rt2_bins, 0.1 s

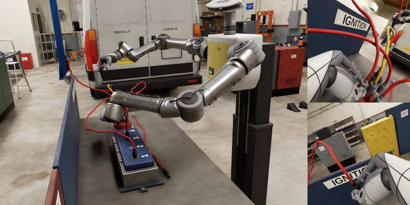R 716 -331 351, 35 76 -55, 91 -42 0, 3, tips 16 37 134, 17 65 136, 7 48 68, -11 47 60. L 681 -43 143, -55 -65 -52, -76 65 -2, 3, tips 16 -37 134, 21 -64 135, 7 -49 67, -12 -47 60. Base. Camera 809 1255 604, -24 -93 -29, -96 26 -5

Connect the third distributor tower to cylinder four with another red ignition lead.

0 128 128 128 128 128 128 255 128 128 128 128 128 128 128 128 128 128 128 128 128 128 126 128 128 128 255 129 125 126 129 130 126 128 128 128 128 128 128 128 128 128
